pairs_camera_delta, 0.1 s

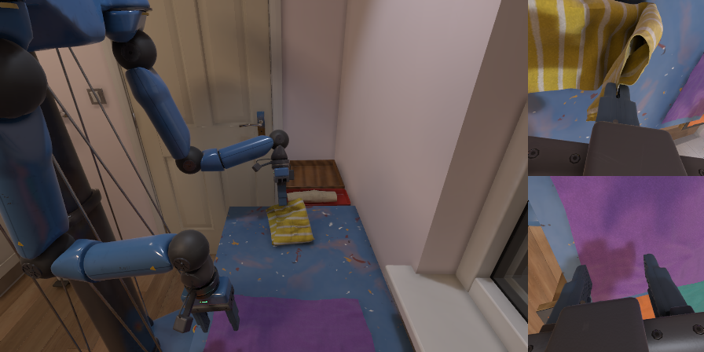R -98 332 624, 19 86 47, 98 -14 -15, 60. L 67 94 994, 7 100 2, 2 2 -100, 2. Base. Camera 1504, -5 -87 -48

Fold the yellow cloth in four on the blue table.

R: position x=+0 y=+0 z=+0 | L: position x=+0 y=+1 z=+25 rotation rx=-3.0 ry=+0.3 rz=-0.2 grip=+2 | base forward=+0 left=+0 turn_left=+0.0
